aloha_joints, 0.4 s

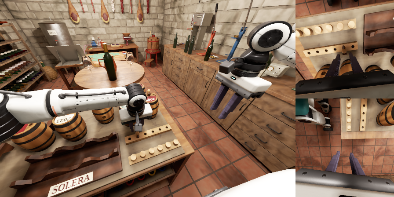R joints 115 86 -91 122 105 -110 -42, 320 -390 269, 0 0 -100, 99 -17 0, 38. L joints 94 -1 -101 85 83 -79 -93, 461 -73 115, 21 1 -98, 0 100 1, 35. Torso joints 400. Base. Head -19 39. Camera 151 -28 561, 74 -25 -63, -33 -94 0
[1.640, -0.014, -1.766, 1.476, 1.446, -1.374, -1.632, 0.28, 2.013, 1.497, -1.585, 2.126, 1.831, -1.914, -0.726, 0.30, 0.400, 0.000, 0.000, 0.000, -0.333, 0.678]

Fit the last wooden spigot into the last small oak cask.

[1.628, -0.016, -1.771, 1.475, 1.434, -1.364, -1.627, 0.28, 2.013, 1.497, -1.585, 2.126, 1.832, -1.914, -0.727, 0.30, 0.400, 0.000, 0.000, 0.000, -0.333, 0.678]
